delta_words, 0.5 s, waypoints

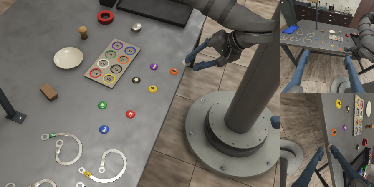R 193 765 673, -57 79 22, -74 -61 29, 26. L 326 544 377, -82 46 35, 39 -1 92, 124. Camera 776, 1 82 58, 100 -1 0

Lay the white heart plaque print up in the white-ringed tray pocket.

R left 12 down 2 away 4 tipaway 14 cw 1 tipleft 35 L right 0 tipaway 0
